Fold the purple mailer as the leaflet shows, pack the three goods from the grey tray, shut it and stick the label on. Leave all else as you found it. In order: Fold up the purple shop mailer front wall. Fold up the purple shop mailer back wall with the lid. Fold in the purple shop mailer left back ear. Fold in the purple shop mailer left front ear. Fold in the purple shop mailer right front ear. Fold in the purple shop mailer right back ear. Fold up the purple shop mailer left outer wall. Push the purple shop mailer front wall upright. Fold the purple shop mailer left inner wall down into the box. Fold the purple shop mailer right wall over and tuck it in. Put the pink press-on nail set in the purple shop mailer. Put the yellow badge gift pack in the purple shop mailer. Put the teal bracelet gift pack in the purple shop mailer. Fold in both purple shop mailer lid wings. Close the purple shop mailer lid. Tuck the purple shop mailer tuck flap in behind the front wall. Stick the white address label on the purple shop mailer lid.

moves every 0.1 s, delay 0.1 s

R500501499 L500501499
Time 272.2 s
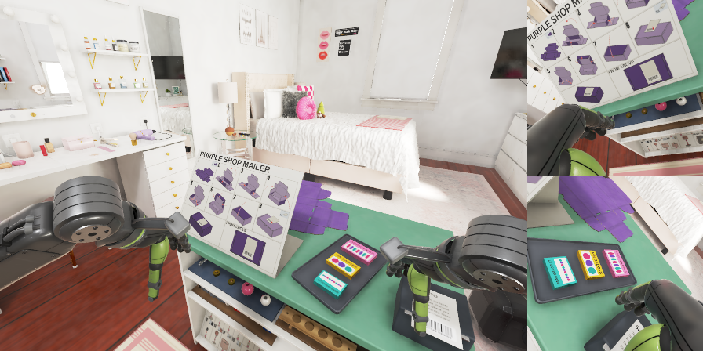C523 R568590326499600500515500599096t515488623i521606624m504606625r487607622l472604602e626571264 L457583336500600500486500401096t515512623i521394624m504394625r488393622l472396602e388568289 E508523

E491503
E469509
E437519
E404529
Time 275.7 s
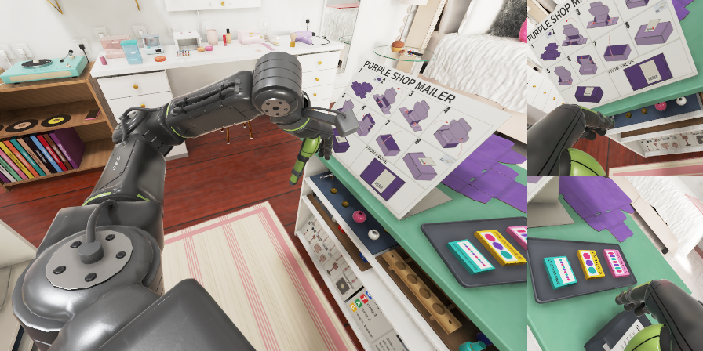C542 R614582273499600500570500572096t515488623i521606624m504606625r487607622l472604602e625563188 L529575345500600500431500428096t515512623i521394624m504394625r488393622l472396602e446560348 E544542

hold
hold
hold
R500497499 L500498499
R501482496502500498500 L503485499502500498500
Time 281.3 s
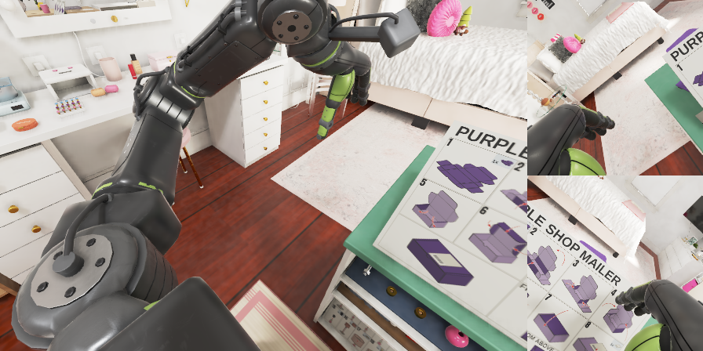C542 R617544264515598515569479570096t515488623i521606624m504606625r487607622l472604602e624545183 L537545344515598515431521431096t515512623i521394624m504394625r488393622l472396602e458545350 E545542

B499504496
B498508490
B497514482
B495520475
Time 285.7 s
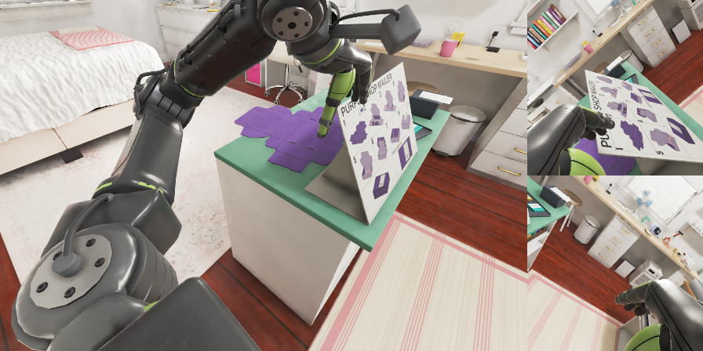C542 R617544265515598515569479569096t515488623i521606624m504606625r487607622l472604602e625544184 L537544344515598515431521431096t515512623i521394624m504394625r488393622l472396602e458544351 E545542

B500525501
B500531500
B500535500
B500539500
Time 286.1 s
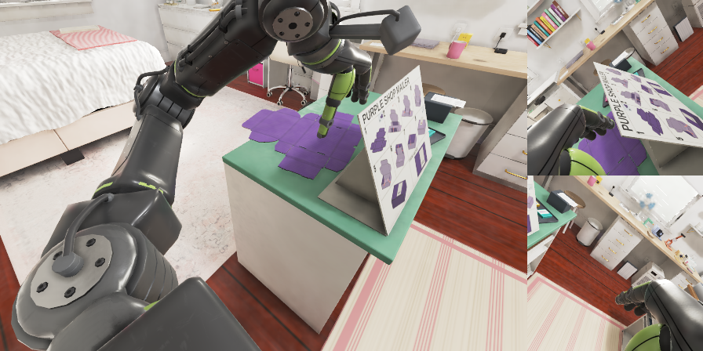C542 R617544265515598515569479570096t515488623i521606624m504606625r487607622l472604602e626544183 L537544344515598515431521431096t515512623i521394624m504394625r488393622l472396602e460544350 E545542

B500544501
B499548501
B499552500
B500555500
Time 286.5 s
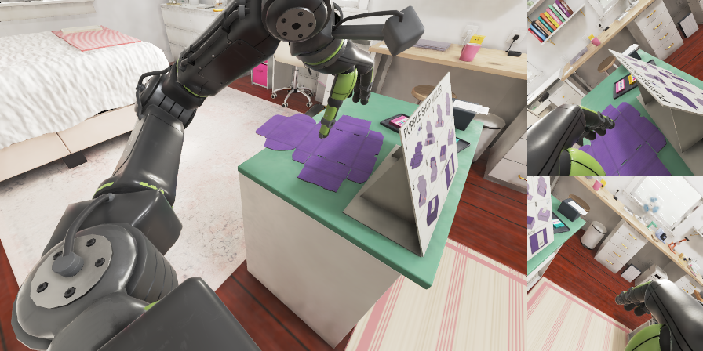C542 R618544265515598515569479570096t515488623i521606624m504606625r487607622l472604602e628544182 L538544344515598515431521431096t515512623i521394624m504394625r488393622l472396602e463544349 E545542

B500558500
B499561500
B499564500
B498565499
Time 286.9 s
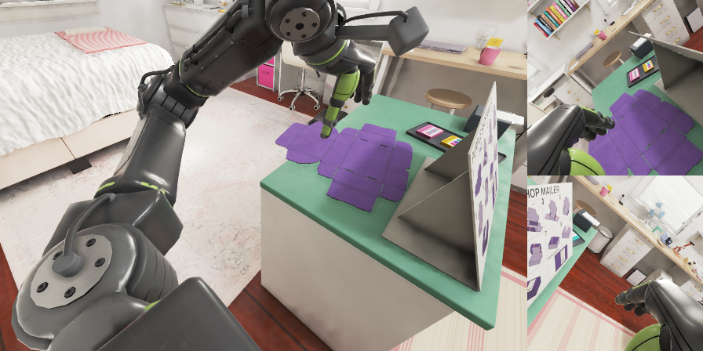C542 R619544265515598515569479569096t515488623i521606624m504606625r487607622l472604602e627544181 L539544344514598515431521431096t515512623i521394624m504394625r488393622l472396602e463544349 E545542

B497567498
B497570499
B497571500
B498571500
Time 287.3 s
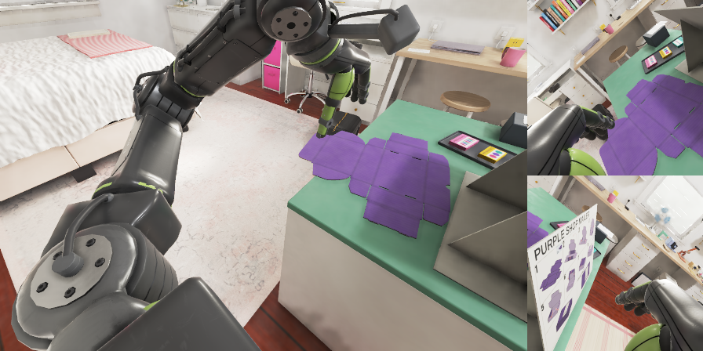C542 R617544265515598515569479570096t515488623i521606624m504606625r487607622l472604602e627544181 L537544344515598515431521431096t515512623i521394624m504394625r488393622l472396602e460544348 E545542

B498572499
B499572499
B499571500
B499570500
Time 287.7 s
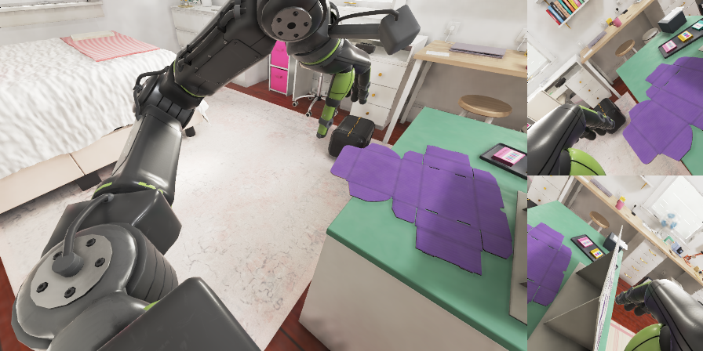C542 R617544265515598515569479570096t515488623i521606624m504606625r487607622l472604602e626544181 L537544344515598515431521431096t515512623i521394624m504394625r488393622l472396602e460544348 E545542

B499571497
B498571501
B497568502
B499564501
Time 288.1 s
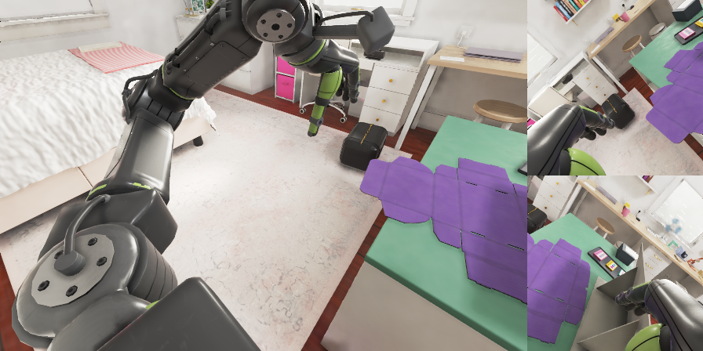C541 R613544268515598515569478569096t515488623i521606624m504606625r487607622l472604602e623543191 L533544348515598516431522431096t515512623i521394624m504394625r488393622l472396602e452547353 E545542

B500560500
B500556499
L500500498500500500500 B499552499
B499550500
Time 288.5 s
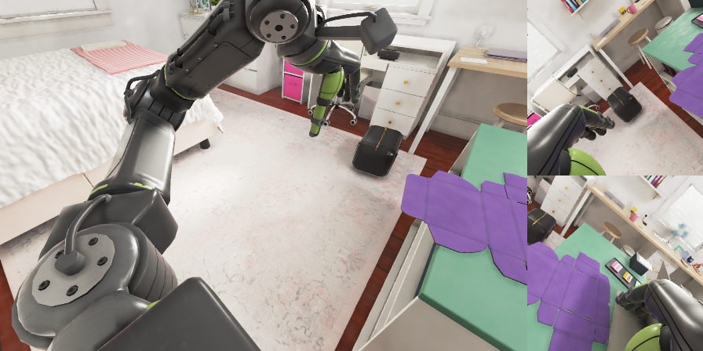C541 R614545268515598515569479569096t515488623i521606624m504606625r487607622l472604602e622543190 L534544347514598515431521431096t515512623i521394624m504394625r488393622l472396602e451547352 E545542

B499547501
B499543500
B499540498
B500537497
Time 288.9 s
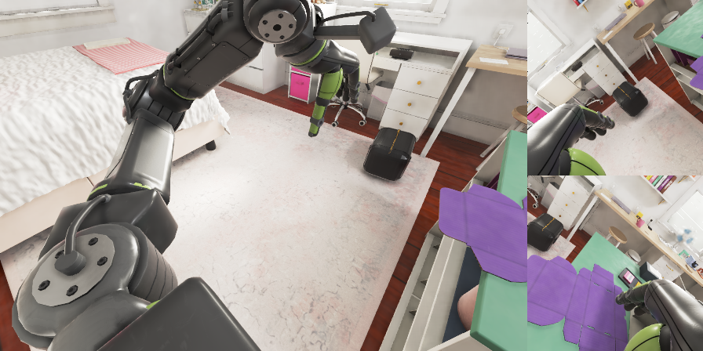C542 R613545266515598514569480570096t515488623i521606624m504606625r487607622l472604602e622543186 L534546346515598514431520430096t515512623i521394624m504394625r487393622l472396602e450547347 E545542

B498533502
B498526502
B500519501
B501512500
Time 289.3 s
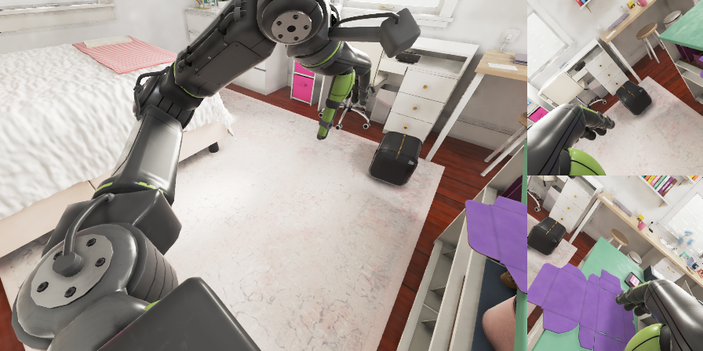C542 R617544264515598515569479569096t515488623i521606624m504606625r487607622l472604602e625545182 L537545344515598515431521431096t515512623i521394624m504394625r488393622l472396602e459546350 E545542

B501507500
B500503500
B501502498
B503505493
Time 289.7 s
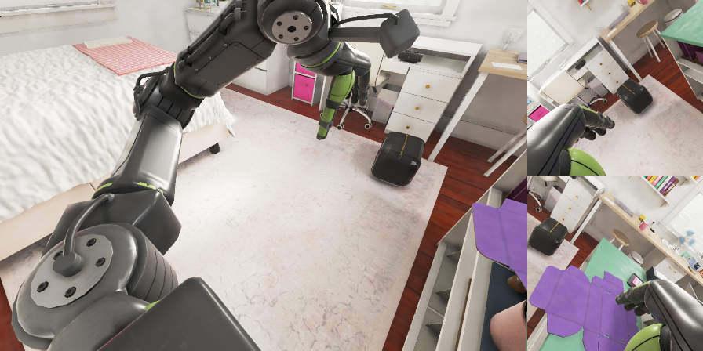C542 R617545264515598515569479570096t515488623i521606624m504606625r487607622l472604602e624545183 L537545344515598515431521431096t515512623i521394624m504394625r488393622l472396602e457546350 E545542

B507510488
B511514483
B514519477
B516523471
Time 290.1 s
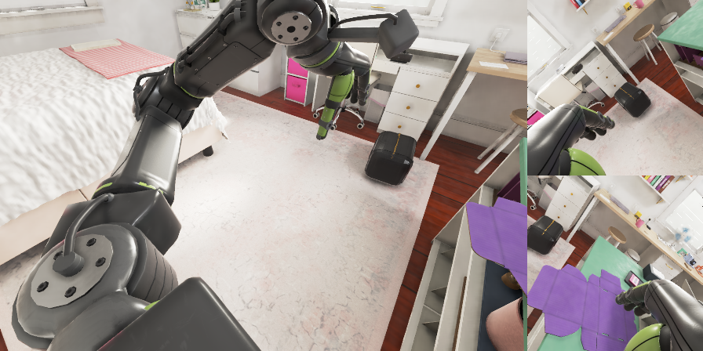C542 R617545265515598515569479569096t515488623i521606624m504606625r487607622l472604602e624545184 L537545344515598515431521431096t515512623i521394624m504394625r488393622l472396602e456546349 E545542

B519527467
B523531462
B526535457
B529538453
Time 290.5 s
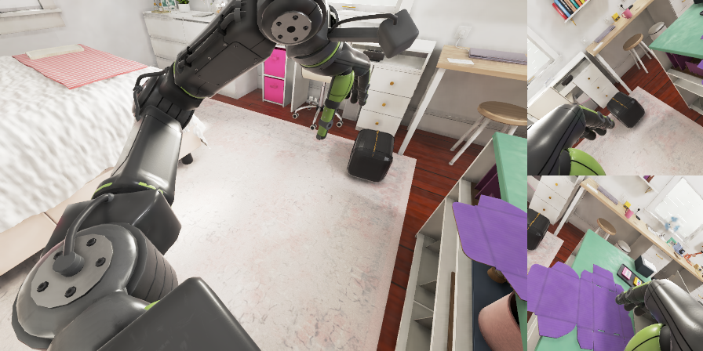C542 R617545265515598515569479569096t515488623i521606624m504606625r487607622l472604602e625545184 L537545344515598515431521431096t515512623i521394624m504394625r488393622l472396602e456546348 E545542

B531541449
B533544445
B536547442
B538550439
